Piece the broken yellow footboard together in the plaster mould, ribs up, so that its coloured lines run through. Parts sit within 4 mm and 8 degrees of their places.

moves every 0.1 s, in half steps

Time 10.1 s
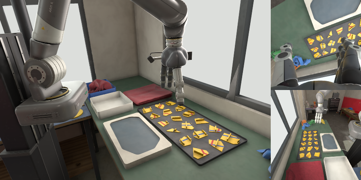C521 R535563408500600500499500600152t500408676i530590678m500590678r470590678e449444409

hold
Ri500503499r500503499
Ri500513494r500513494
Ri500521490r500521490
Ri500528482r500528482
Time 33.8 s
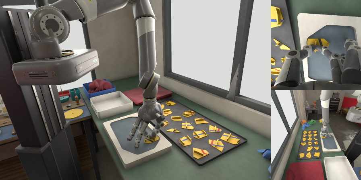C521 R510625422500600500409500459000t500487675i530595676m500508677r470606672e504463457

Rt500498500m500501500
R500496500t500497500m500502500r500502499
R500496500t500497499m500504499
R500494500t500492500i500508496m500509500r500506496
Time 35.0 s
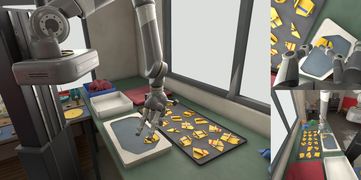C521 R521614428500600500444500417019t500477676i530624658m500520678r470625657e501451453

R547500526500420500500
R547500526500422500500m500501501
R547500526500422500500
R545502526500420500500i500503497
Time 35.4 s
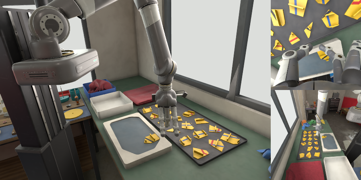C521 R531614434500600500503500400020t500477676i530620661m500521678r470624657e501453454

R545504526500420500500i500503497
R545508524500424500500i500503497
R543518522500438500500i500503497
R535526518502452500500i500506494
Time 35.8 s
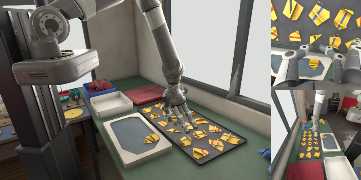C521 R540617438500600499550500414020t500477676i530618663m500521679r470624657e503457454

R521522511502472500500
R508514504500488498500
R502506502
hold
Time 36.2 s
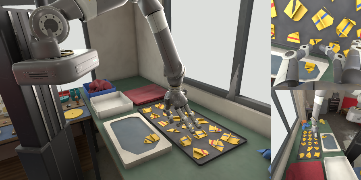C521 R543620440500600500562500422020t500477676i530619662m500521679r470624657e505461453

hold
hold
hold
hold
hold
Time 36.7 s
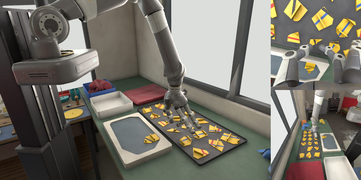C521 R543620440500600500562500422020t500477676i530619662m500521679r470624657e505460453

R500520498t500505500m500494500
R500538498
R500540498t500505500m500494500
R502530500t500505500m500494500
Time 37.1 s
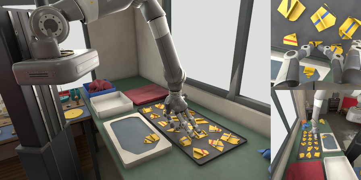C521 R543627440500600500562500422010t500482676i530619662m500515679r470624657e508466452

R500520500t500505500m500494500
R500510500t500505500m500494500
R500504500t500505500m500494499
Rt500505500m500499499
R498504500t500503499i500505495m500494498
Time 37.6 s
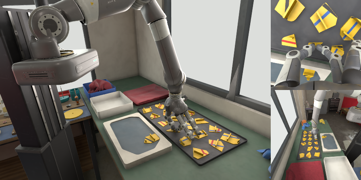C521 R543629440500600500562500422001t500487676i530619662m500511679r470624657e509468452

Rt500506497i500502498m500487494r500497503
Rt500510495i500498501m500479490r500493506
R500502498t500511495i500495504m500479490r500491508
R500490500t500511495i500495504r500492507
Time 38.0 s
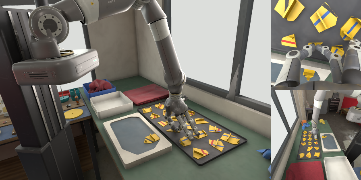C521 R543629440500600500562500421000t500488675i530612667m500509678r470618663e509468451

R498476500500498500500i500496503r500492506
R492456494500488500500r500492505
R485442487500476500500i500498502r500494504
R475446475500460500500i500498501r500494504
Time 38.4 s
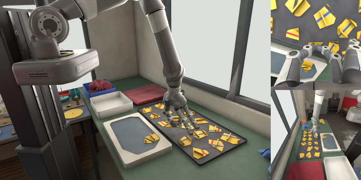C521 R541619438501600500572499431000t500488675i530609670m500509678r470609669e507459449

R462460466500448502500r500492505
R454476456500440502500r500494503
R450488455500434502500
R448494455500430502500r500498501
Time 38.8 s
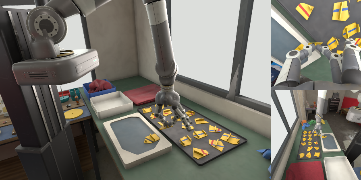C521 R530614428500600500596500473000t500488675i530604673m500509678r470602673e508449434

R447498453500430500500i500504497r500495502
R447502453500432500500
R448506455500434502500
R452518458500446502500r500496501
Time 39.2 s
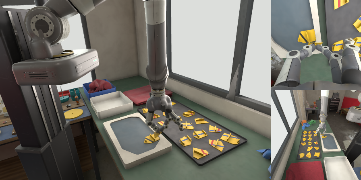C521 R519615418500600500597500525000t500488675i530602674m500509678r470597675e510447418

R458526462500460502500
R475524477500476500500
R491516490500490500500
R496508498
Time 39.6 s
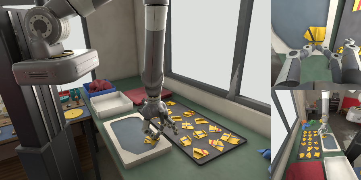C521 R514620414500600500592500540000t500488675i530602674m500509678r470594676e513452411

hold
R500500500500500500500
hold
hold
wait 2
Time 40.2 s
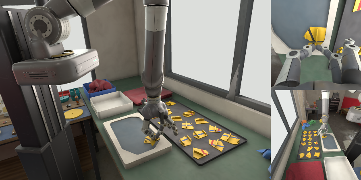C521 R514620414500600500592500540000t500488675i530602674m500509678r470594676e513452411

R504508498
R506516496
R504518498
R502514500
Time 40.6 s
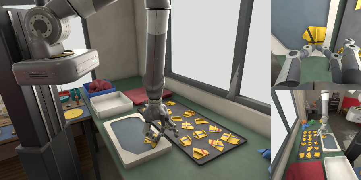C521 R515623414500600500592500540000t500488675i530602674m500509678r470594676e514455411

R500510500
R500508500
R500506500
R502504498
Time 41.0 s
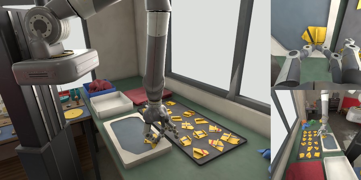C521 R515624414500600500592500540000t500488675i530602674m500509678r470594676e515456411

hold
R500504498
hold
hold
R500494498
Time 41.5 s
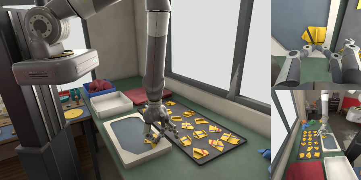C521 R515624414500600500592500540000t500488675i530602674m500509678r470594676e515456411

R500484498
R500482500
R498484502
hold
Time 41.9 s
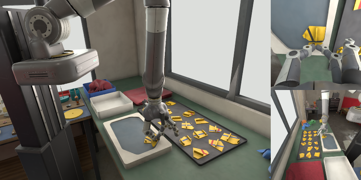C521 R515621414500600500592500540000t500488675i530602674m500509678r470594676e514453411

R500498500
hold
hold
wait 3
R500506500500496500500
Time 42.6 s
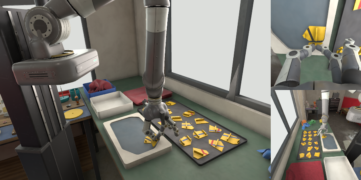C521 R515621414500600500591500541000t500488675i530602674m500509678r470594676e514453411

R498514498500494500500t500512495m500482492
R498518498
R500516500
R502510500
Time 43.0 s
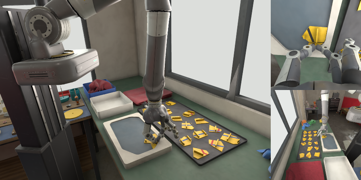C521 R515624413500600500590500543000t500488675i530602674m500509678r470594676e515456411

R502506500
hold
hold
R502494500
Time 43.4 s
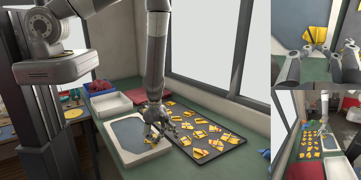C521 R515624413500600500590500543000t500488676i530602674m500508678r470594676e515456411

R500484500
R498482500
R498484500
hold
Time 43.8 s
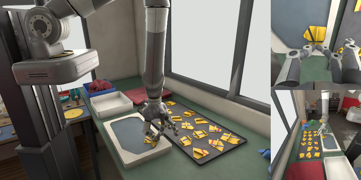C521 R515621414500600500590500543000t500488676i530602674m500509678r470594676e514453411

R500498500
hold
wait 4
R500506498
R500512496
